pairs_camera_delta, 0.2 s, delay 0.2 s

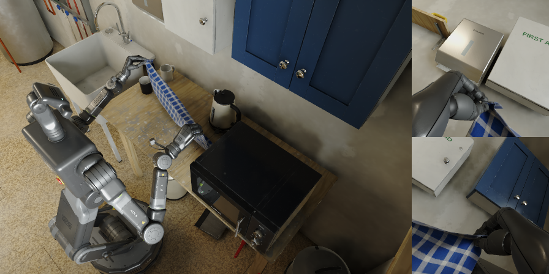R -43 -41 1369, 61 -27 75, 34 -76 -55, 0, tips 14 45 125, 22 53 126, 2 52 126, -13 47 122, -28 49 110. L -340 -425 1664, 98 -19 3, 19 98 4, 0, tips 17 -40 125, 22 -52 126, 4 -45 124, -13 -47 122, -27 -49 109. Camera 2261, 0 -61 -80

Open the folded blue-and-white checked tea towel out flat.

R: position x=+33 y=-55 z=-39 rotation rx=-3.8 ry=-1.2 rz=+3.1 thumb thumb_x=+6 thumb_y=+36 thumb_z=-21 index index_x=-4 index_y=-24 index_z=-11 middle middle_x=+3 middle_y=-12 middle_z=-6 little little_x=+1 little_y=+1 little_z=+0 | L: position x=+31 y=-55 z=-38 rotation rx=+1.9 ry=-0.9 rz=-2.9 thumb thumb_x=+3 thumb_y=-38 thumb_z=-21 index index_x=-3 index_y=+25 index_z=-12 middle middle_x=+1 middle_y=+7 middle_z=-4 ring ring_x=+0 ring_y=-1 ring_z=+0
